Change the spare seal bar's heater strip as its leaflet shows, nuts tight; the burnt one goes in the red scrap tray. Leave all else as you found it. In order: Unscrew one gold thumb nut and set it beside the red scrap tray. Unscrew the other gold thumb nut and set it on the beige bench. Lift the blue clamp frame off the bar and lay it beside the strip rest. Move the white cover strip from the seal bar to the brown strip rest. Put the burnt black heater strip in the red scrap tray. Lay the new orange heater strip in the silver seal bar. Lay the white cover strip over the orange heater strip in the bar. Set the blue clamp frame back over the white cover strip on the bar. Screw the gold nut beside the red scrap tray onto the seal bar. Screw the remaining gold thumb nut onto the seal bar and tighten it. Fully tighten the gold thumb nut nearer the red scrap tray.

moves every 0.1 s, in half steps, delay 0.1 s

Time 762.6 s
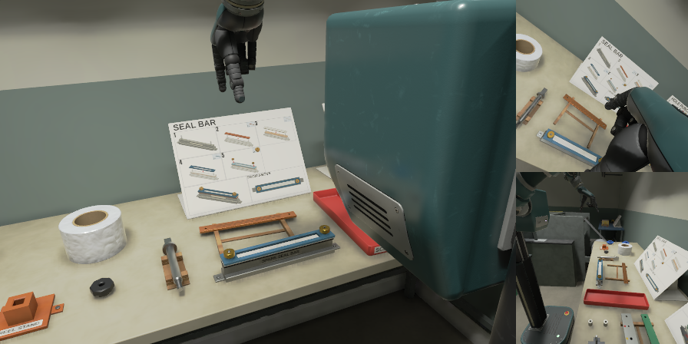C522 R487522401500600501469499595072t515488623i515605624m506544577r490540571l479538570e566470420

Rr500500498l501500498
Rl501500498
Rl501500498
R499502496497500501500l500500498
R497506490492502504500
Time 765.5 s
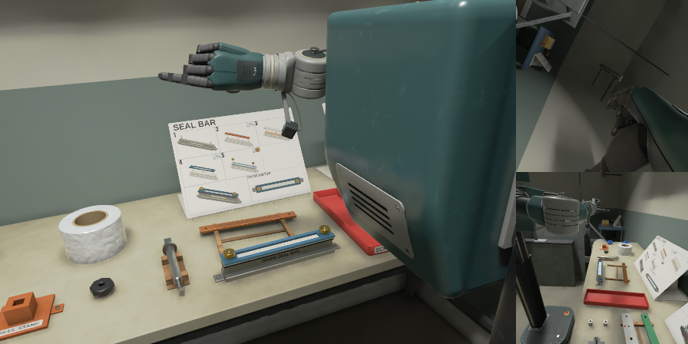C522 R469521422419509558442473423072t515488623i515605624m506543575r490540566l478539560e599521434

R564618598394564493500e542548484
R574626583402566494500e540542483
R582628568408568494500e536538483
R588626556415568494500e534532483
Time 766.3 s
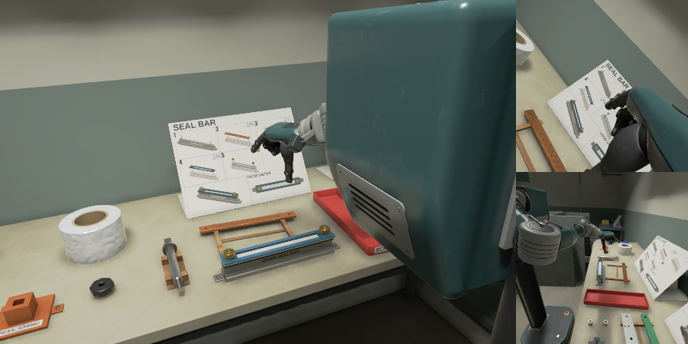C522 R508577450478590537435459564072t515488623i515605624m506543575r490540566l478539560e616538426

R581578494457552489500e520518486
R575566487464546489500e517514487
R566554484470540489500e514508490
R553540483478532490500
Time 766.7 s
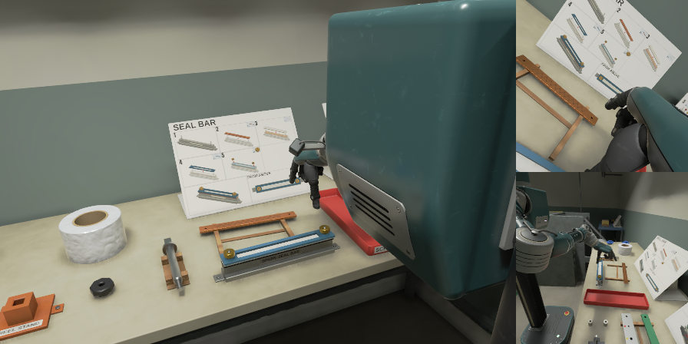C522 R527595447494599509467489594072t515488623i515605624m506543575r490540566l478539560e621543422

R540530485484526490500
R528520489488518491500
R515512493493510495500
R506504496
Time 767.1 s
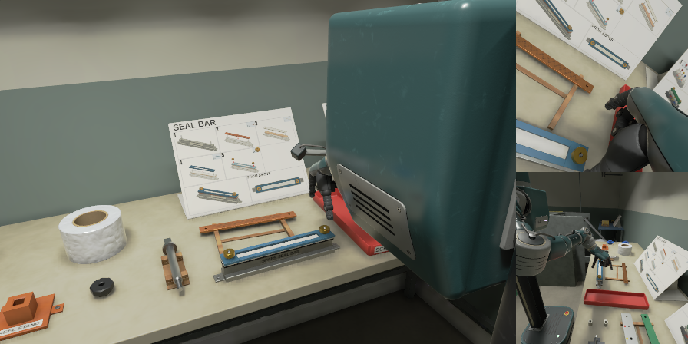C522 R535600444500600500481500598072t515488623i515605624m506543575r490540566l478539560e622545421

hold
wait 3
R497498497
hold
R498498495
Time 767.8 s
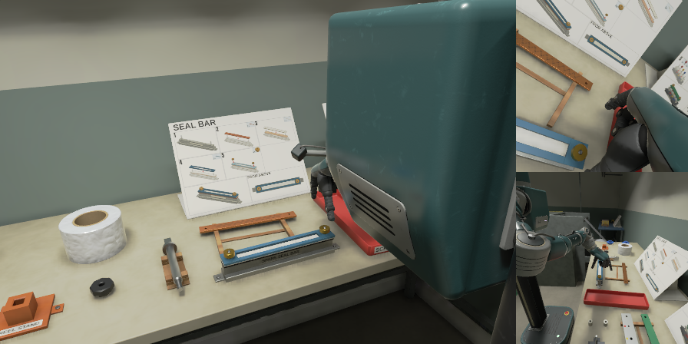C522 R535600444500600500481500598072t515488623i515605624m506543575r490540566l478539560e622545421

hold
hold
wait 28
R501504498t500504501i500490502
R501510496t500510502i500484502
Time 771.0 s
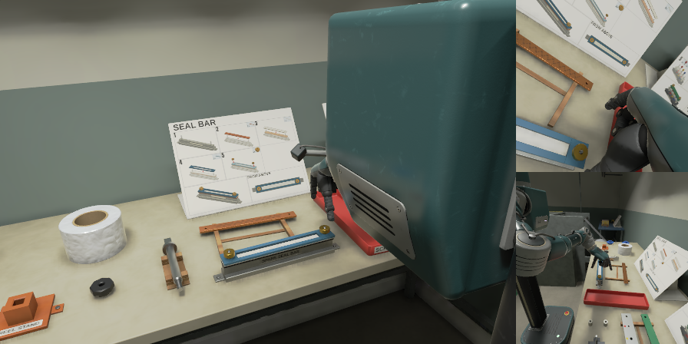C522 R534600444500600500481500598072t515488623i515605624m506543575r490540566l478539560e622545421

R502512494t500511501i500484501
R502510494t500513500i500489500
R501510496500500500500t500510500i500489500
R501512496t500511500i500488500
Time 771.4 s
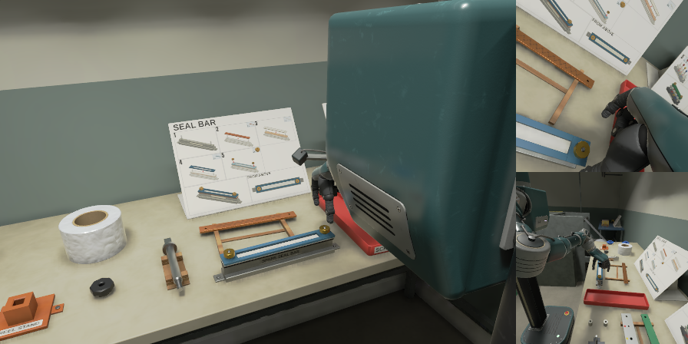C522 R535602443500600500481500598051t515500625i515588625m506543575r490540566l478539560e622546421

R502512494t500512500i500488500
R502512494t500511500i500490500
R502510494t500510500i500495500
R502510494t500509500i500496500
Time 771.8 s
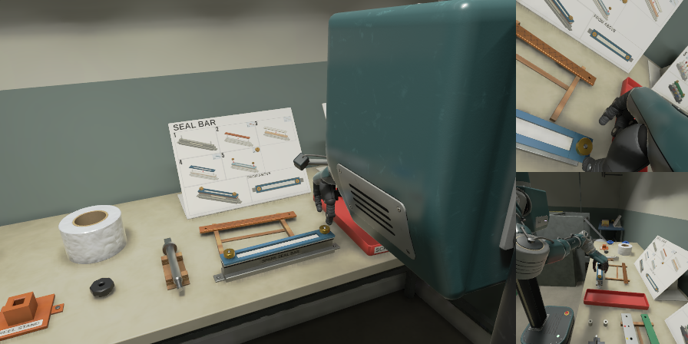C522 R536605443500600500481500598030t515514625i515574626m506543574r490540566l478539560e623547420

R502510494t500505499i500491498m500500499
R502512494t502524493i504472491m500500497r500501498l501500498
R502512494t500502500i500501500m500501500r500501500l501500500
R499510496m500500501
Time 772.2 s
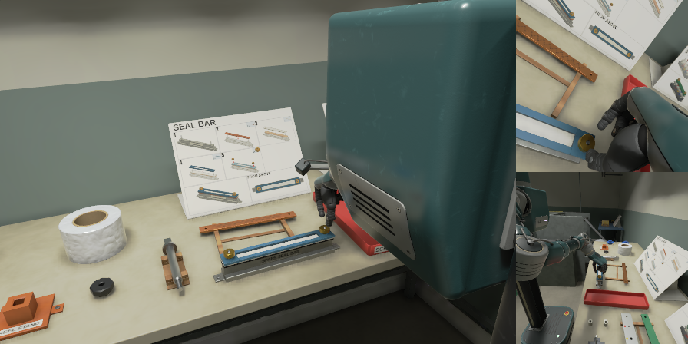C522 R537608442500600500481500598003t516531622i518555621m506543573r490540565l479539559e624548419

R499504497m500500502r500500501
R499500497
hold
hold
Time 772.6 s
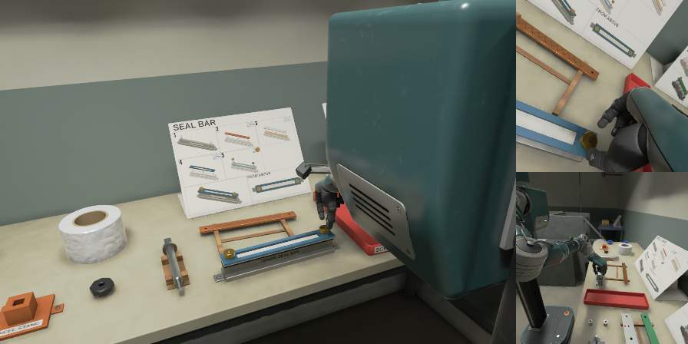C522 R537609442500600500481500598018t515524624i516570625m506543574r490541566l479539560e624549419

R499502497
R498506495
R498510495
R498510495
R499512497
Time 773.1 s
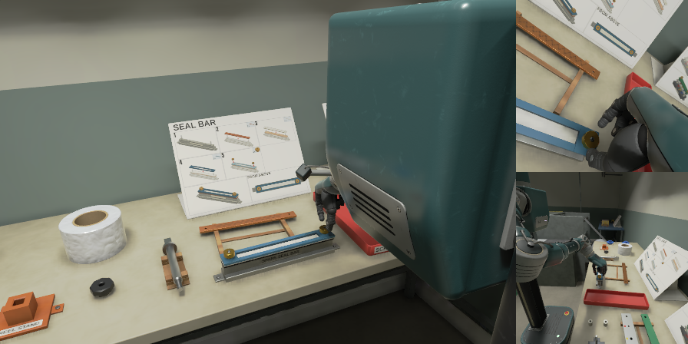C522 R537610442500600500481500598019t515523624i516570625m506543574r490541566l479539560e623549418

R499512497
R499510497e499498502
R499510497
R499510497
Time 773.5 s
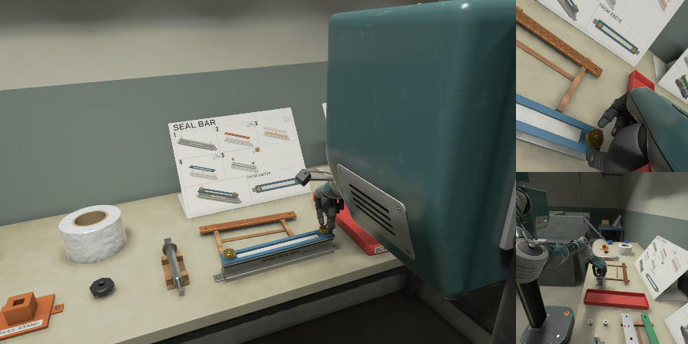C522 R537613441500600500481500598019t515523624i516570625m506543574r490541566l479539560e623550418

R499510496
R499510497
R499510497
R499510497
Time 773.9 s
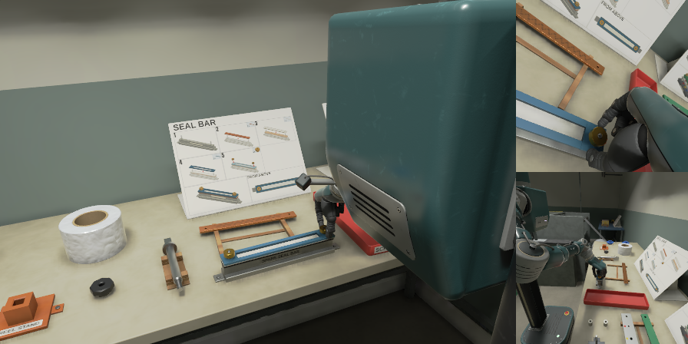C522 R536615441500600500481500598019t515523624i515570625m506543574r490541566l479539560e623551418

R499498497
Ri499499500
hold
Ri499498500
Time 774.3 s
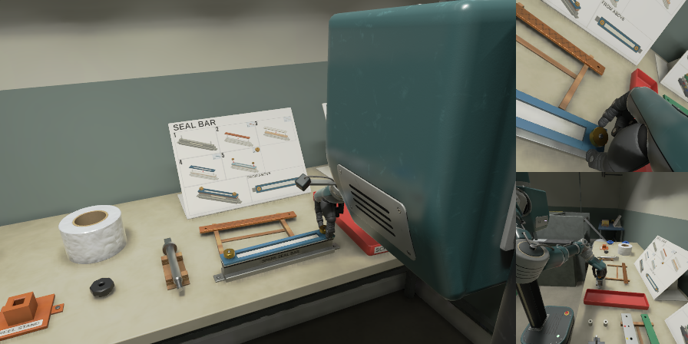C522 R536615441500600500481500598020t515522624i515571625m506543574r490541566l479539560e623551418

Ri500498500
Rt500502500
R501498498
R503494499
R502492501t501508498i501491498m500500499r500500499l500500499
Rt501508498i501491498m500500498r500500498l500500498
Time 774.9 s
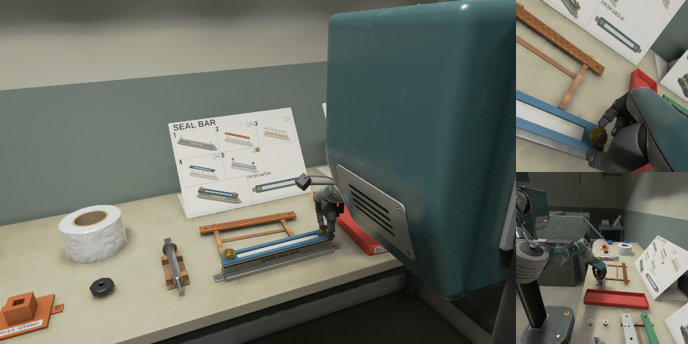C522 R537614441500600500481500598018t515524625i515570626m506543574r490541566l479539560e623551418

R499498497500488500500t501508498i501491498m500500497r500500497
R499498497500462500500t501508499i501494499m500500497r500500497l500500498
R499498497500442500500t500509498i501493498m500500497l500500498
R499498497502436501500t500510498i501492498r500501498e539458497
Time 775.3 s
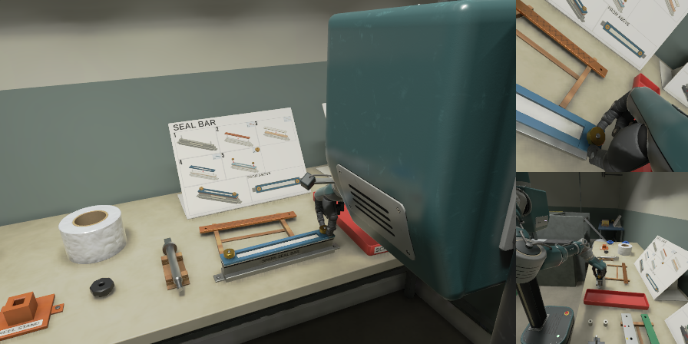C522 R537614442500600500469500595011t516528624i516564624m506543571r490540563l479539558e626549417

R497498497501436503500t500511497i501489497m500500498r500501498l500501498
R497498497499436502500t500511497i502488497m500500497r500501498l500501498
R499498497499448502500t500512497i502486496r500500497l501501498
R499498497499472502500m500500497r500501497l501501498
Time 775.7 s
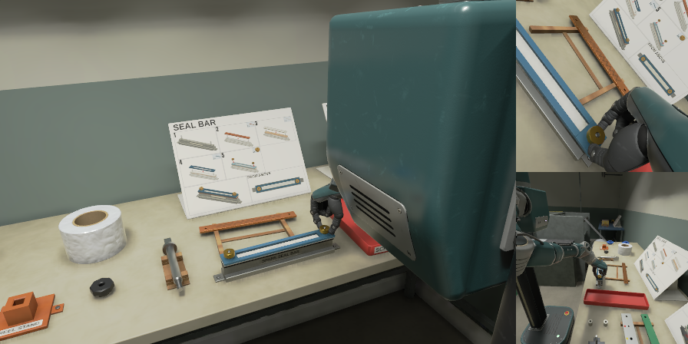C522 R537614442500600500428500569009t516530623i515564625m506543568r490541561l478540555e633540417

R499498496500492500500t501514496i502484495m500500497l500501498
Rt501511497i502488496r500501498l500500498
Rt501513496i503484495m500501498r500501498l500500498
Rt500508498i501491498r500500499l500500499
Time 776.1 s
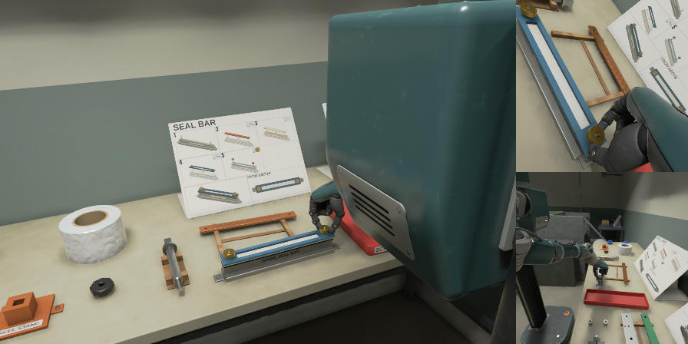C522 R537614442500600500420500560009t515530624i515564625m506543565r490542558l478541552e633538417

Rt500501500i500499500m500500501r500500501l500500501
Rt500499500i500501500
Rt500498500i500501500
Rt500498500i500501500
Rt500498500i500501500
hold
Ri500501499
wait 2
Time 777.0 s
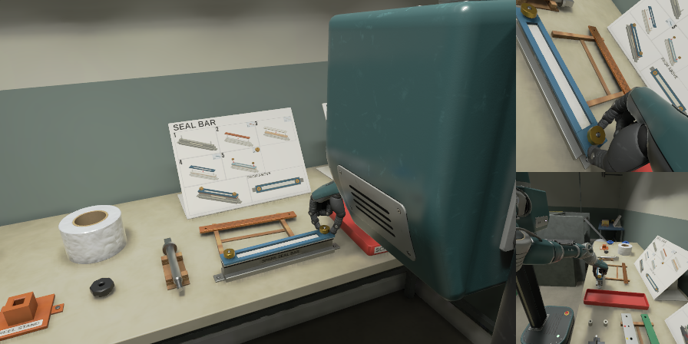C522 R537614442500600500420500560014t515527624i515568625m507544565r490542558l478541553e633538417

R499500497500512500500t500498500m500500502r500499502l500500502
R499500497500538500500i500501501m500500505l500500503
R499500497500558500500t500498500m500500506l501498505e484534496
R499500497501564498500m500500502r500500502l501498503
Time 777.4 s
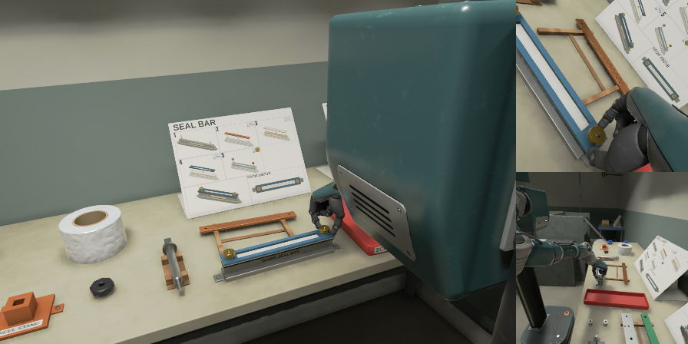C522 R537614442500600499437500578016t515525624i515570625m507543569r490541560l478541556e632542417

R497498497501564498500m500500502l501499503
R499500497501566498500t500499501m500500502r500500502l500500502
R499500497501554498500m500499503r500500502
R499500497501528498500m500500502
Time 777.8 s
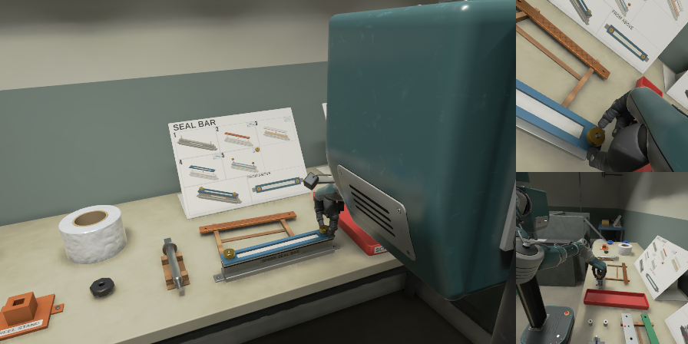C522 R537614441500600500474500597017t515524624i515570625m507543572r490541562l479539559e626549417

Rm500500502r500500502e494496504
R501500498500500500500
Rt500506500i500495500r500499503
hold
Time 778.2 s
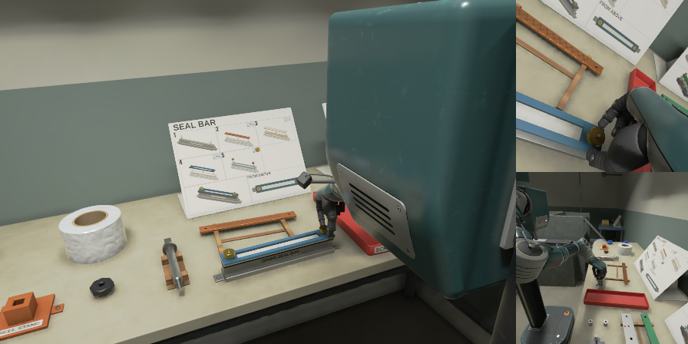C522 R537614441500600500481500598017t515524625i515570625m507543574r490541564l479539559e623550418

Rt500506500i500495500
Rt500501500i500495500
Ri501494500
Ri501493500
Rt502513497i502490497r500500499
Rt503526492i504480492m500500497r500500497l500500498
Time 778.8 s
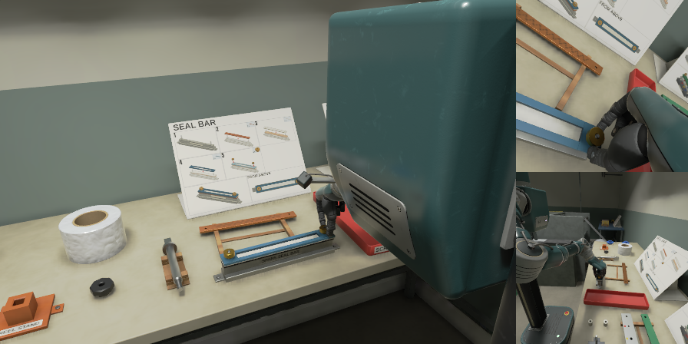C522 R537614442500600500481500598012t514526625i515564626m507543574r490540566l479539559e623550418

Rt504536486i505470486l501500497
R497500497t505534486m500500497r500500497
R495498496500488500500i504470486m500500497r500500497l501501498
R495498496500462500500t509530487m500500497l500500498
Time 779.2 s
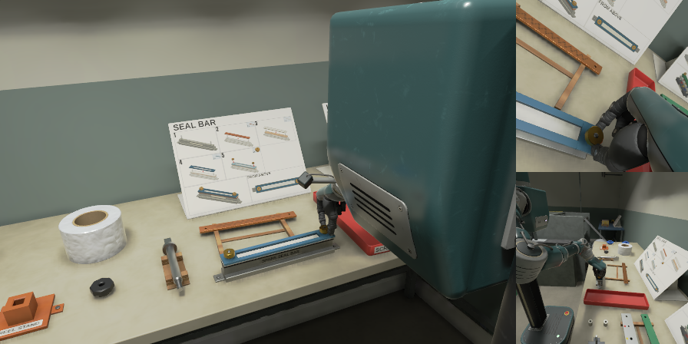C522 R538614442500600500478500598006t511532624i517562626m507543570r491540563l479540556e624550418

R495498496500442500500m500500497r499500497l500500498
R495498496499434502500m500500497r499500497l500500498
R495498496499434502500e532458499
R494498493501434503500m500500497r500501497l500501498
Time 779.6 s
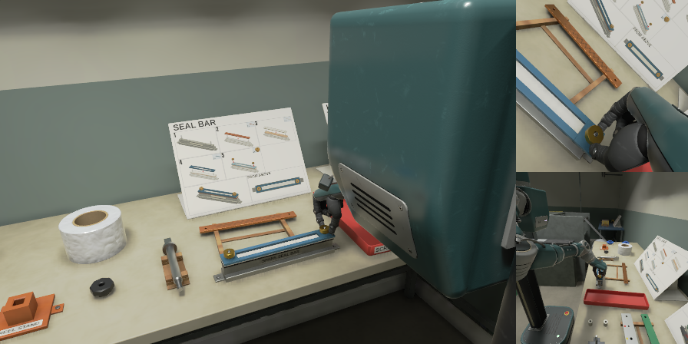C522 R538614442501600500442501582006t514532624i515562625m507543567r490540560l479540554e630545417

R494498493501446503500
R496498492499472502500
Rm500501498r500501499l500501498
hold
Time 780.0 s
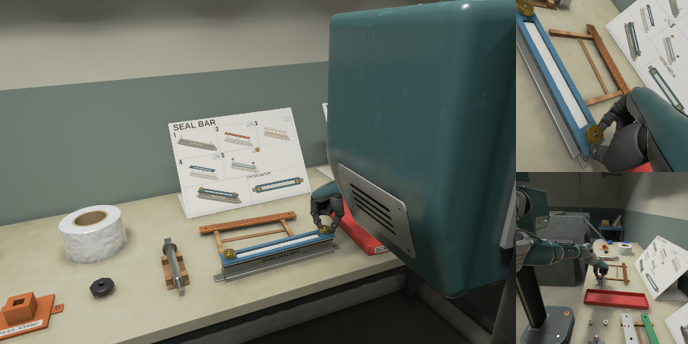C522 R537614442500600500420500561006t514532624i515563625m507544564r490541557l478541551e634538417

hold
R495498490t503517494i503483494
R495496490t500502500i500498500m500499501l500500501
R496496488t500499500i500501500
R500496489t501498500
R503498491t501498499i500500499
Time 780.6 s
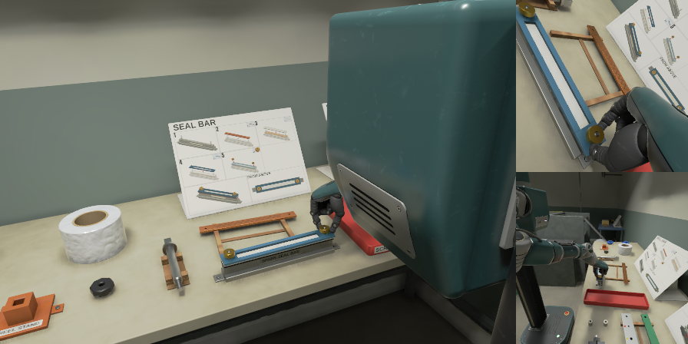C522 R537614442500600500420500561009t513530624i515566626m507543564r490542557l478542551e634538417

R507500494t501497500i501500499
R511502493t501492500i501504499m500500503r500499502l501498502
R512500490t501488501i501509499m500500506r500499504l500499503
R513500475i501508499m499501507l501498505
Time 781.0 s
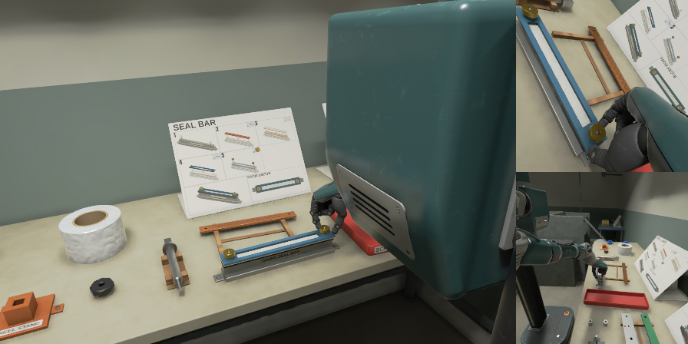C522 R538614441500600500420500560016t515527624i515572626m507543565r490541557l478541552e635538416

R513500460m499500506r500499506
R517500459t500498500m499500504l500500503
R524500468i501491500m500500503r500500504l500500502
R530500494i500486500l500500502e521482489
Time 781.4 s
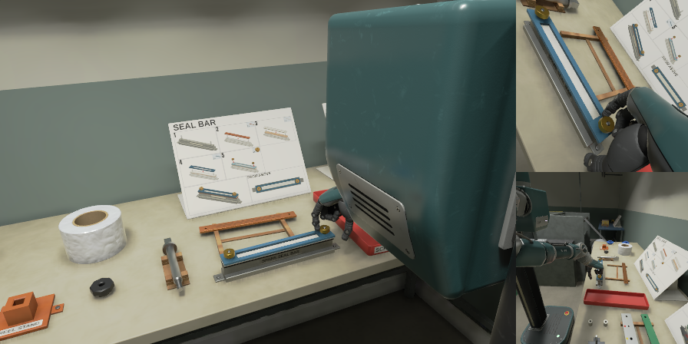C522 R541614434499600500420500560035t515517625i516591625m506543573r490540564l478540557e639538412

R530502517i499482500
R518502543i497483499r500500501
R508502558i495485499l501500501
R499504561i492489498
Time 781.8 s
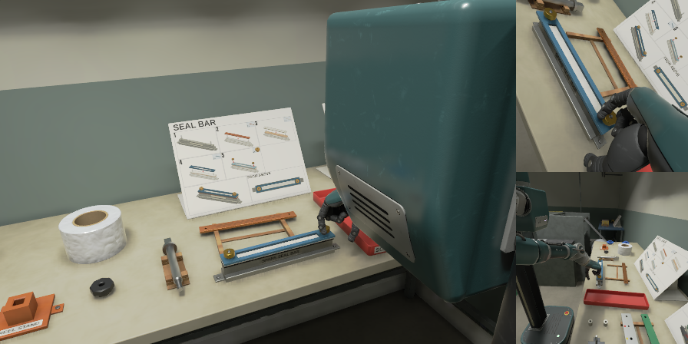C522 R543613434498600498418499557028t515517625i523577626m506544574r490540566l478539559e640535413

R495504560
R495504543i490499499
R499504527i490505500
R508502507i490510501
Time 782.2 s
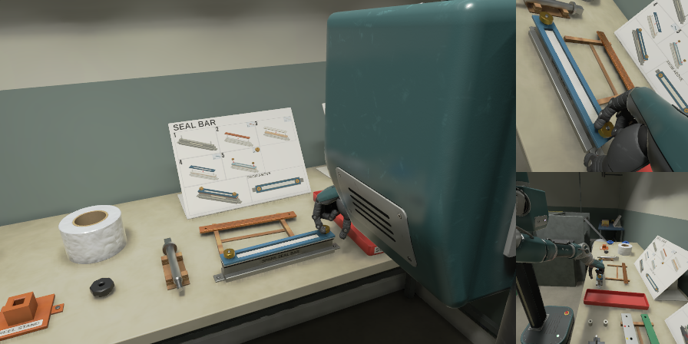C522 R539613436498600497418500557021t515517625i520563624m506544574r490540566l479539560e636536415

R520502492i490513501
R530502488i491513501
R537502492i492511500
R536502511i494506499
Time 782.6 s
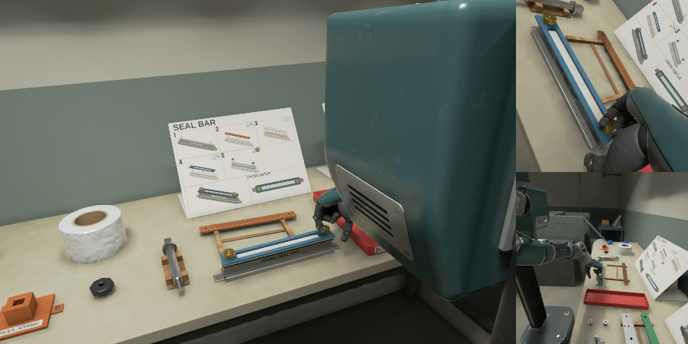C522 R541613432498600499419499559029t515517625i513578625m506544574r490540566l479539560e640538413

R533502531
R523502553i494499499
R504500563i494506500e488486515
R478502548i494509500
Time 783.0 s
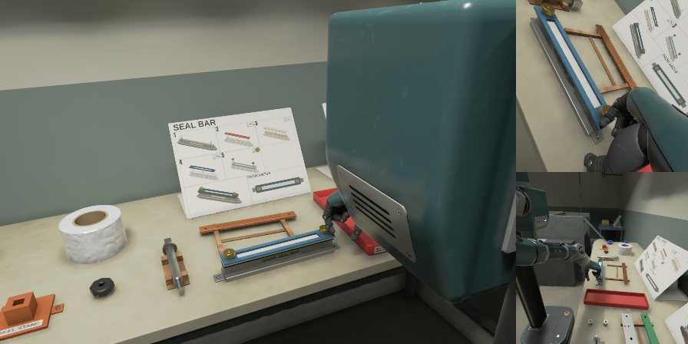C522 R546613436500600500419500559026t515517625i514572624m506543574r490540566l479539560e642536411

R468500524i499501500
R471496498i501496500
R479496475i502495500
R493498461
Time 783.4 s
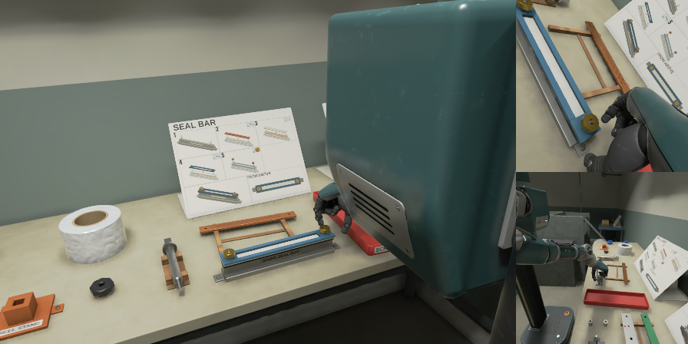C522 R540614442500600499420500560029t515517625i513579625m506543574r490540566l479539560e636537416

R506500455
R516500457
R527500467i502488500
R532502493i502482500
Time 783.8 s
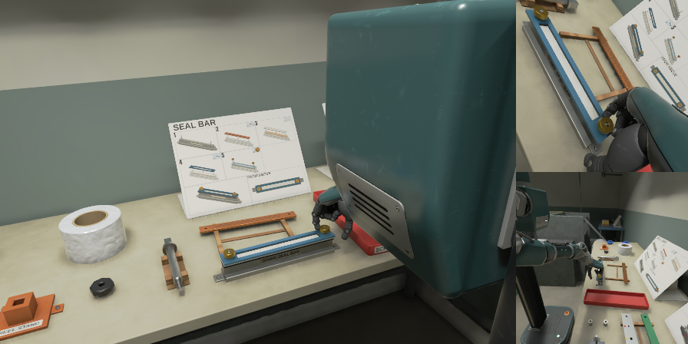C522 R540613435499600500420499560035t515517625i514590625m506544574r490540566l479539560e638538414

R532502518i500479499
R520504544i499484499
R506504558i497492499
R482502543i498501500
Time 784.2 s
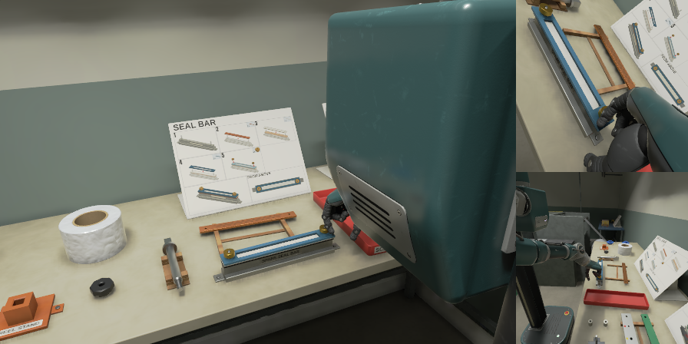C522 R546613436500600500420500560023t515517625i518567624m506544574r490540566l479539560e641536411

R468498523i497505501
R471496498i498508501e479500516
R478498477i499508501
R493498461i500505500
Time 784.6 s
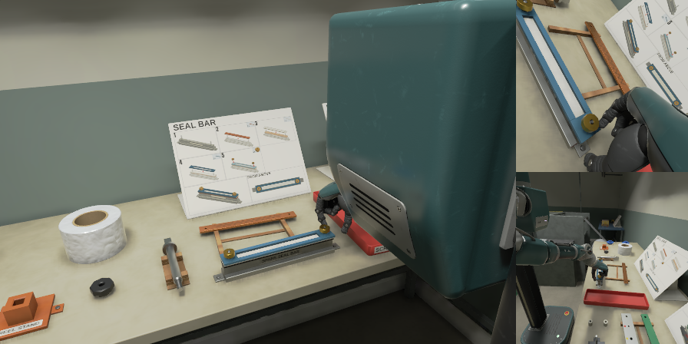C522 R541614442500600499420500560025t515517625i515571625m506544574r490540566l479539560e637536416

R505500453i501502500
R518500457
R527500467i502489500
R533502491i501484499
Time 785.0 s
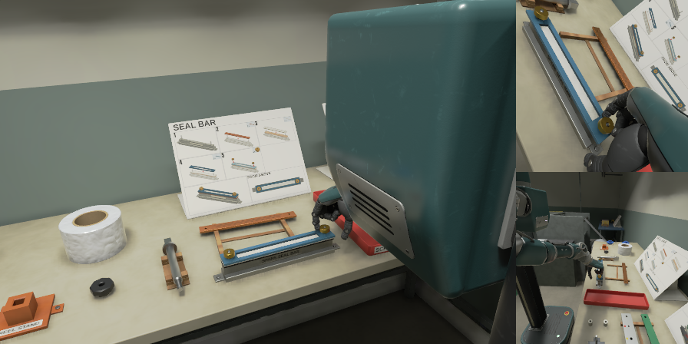C522 R540613435499600500420499560034t515517625i515589626m506544574r490540566l479539560e638538414

R532502518i499481499
R520502544i498485498
R505504557i497493499
R482502544i497502500
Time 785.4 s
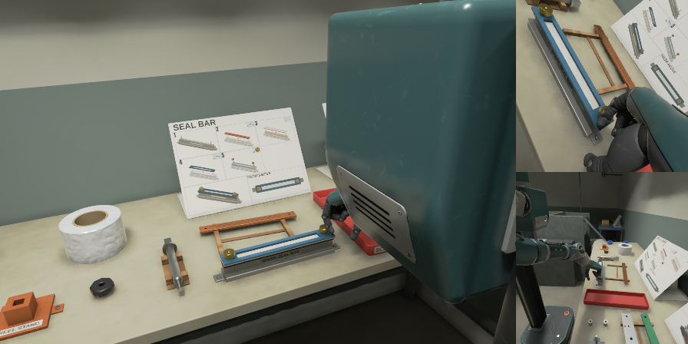C522 R545613436500600500420500560024t515517625i517567624m506544574r490540566l479539560e641535412

R470498523i498505501
R472498496i499507501
R479498475i500507501
R493498461
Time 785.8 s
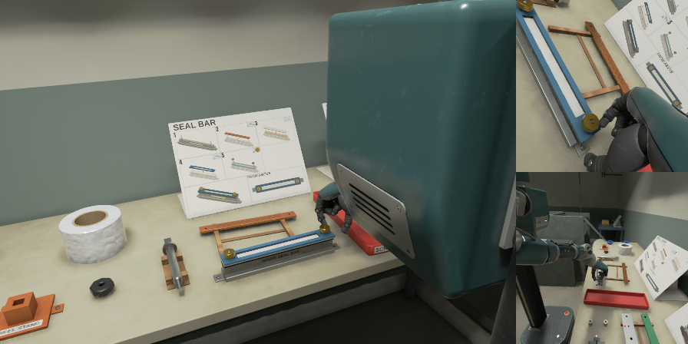C522 R541613442500600499420500560026t515517625i515572625m506544574r490540566l479539560e637536415

R504498455e509500493
R516500457
R527502467i502489500
R533502491i501484500
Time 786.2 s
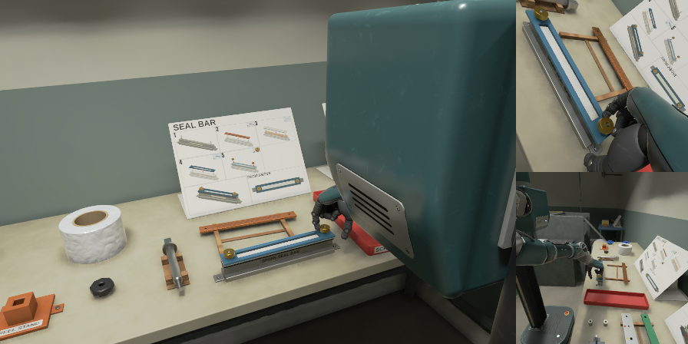C522 R541613434499600500420499560034t515517625i516589625m506544574r490540566l479539560e639537413

R532502518i499481500
R520502544i497486499
R505504557i496494499
R484502545i498502500
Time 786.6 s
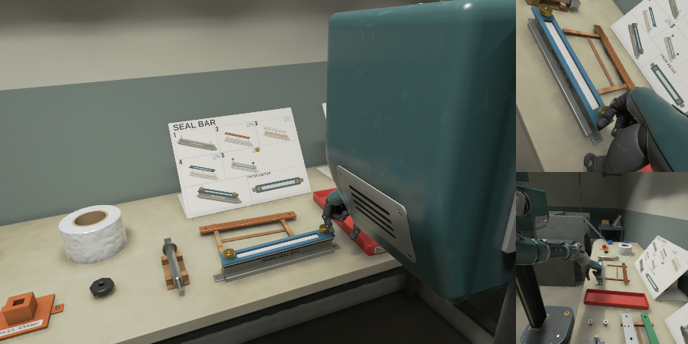C522 R545613436499600500420500560023t515517625i517567625m506544574r490540566l479539560e641535412

R470500523501500498500i499505500
R472498496i500507501
R475496480i500507501
R478500485
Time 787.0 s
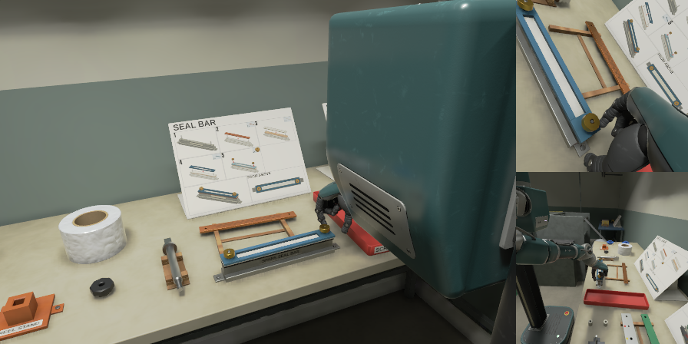C522 R541613442500600500420501560026t515517625i515572625m506544574r490540566l479539560e636536416

R475502497
R484502503
hold
R499500497
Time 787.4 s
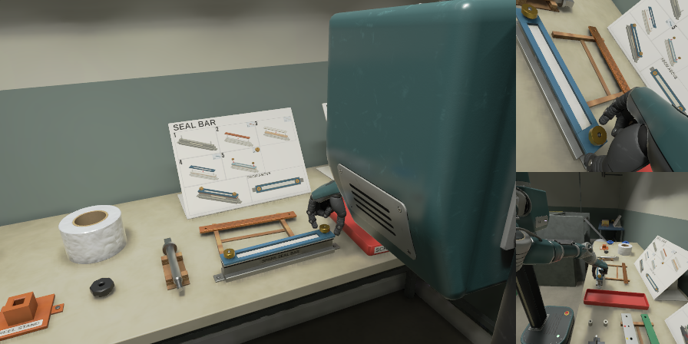C522 R537614441500600500420501560028t515517625i515576626m506544574r490540566l479539560e633538417

hold
hold
hold
R503496497
R508494496
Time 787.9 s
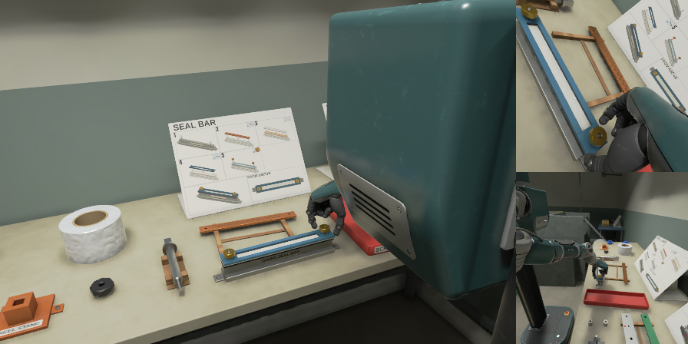C522 R537614441500600500420500560028t515517625i515576626m506544574r490540566l479539560e633538417

R513496494
R513498488
R512500474
R510500461
